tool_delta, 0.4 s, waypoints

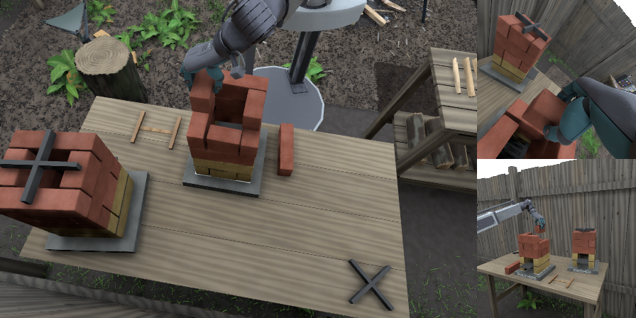R -67 566 476, 1 100 1, -99 0 15, 45, tips 14 16 122, 22 75 123, 4 76 123, -13 76 119, -28 93 103. Base. Camera 990, 4 90 44, 100 -4 0

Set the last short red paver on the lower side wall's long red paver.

R504516550500500501485t500526493i500485498m500491498r501496499l500500501 B500500500
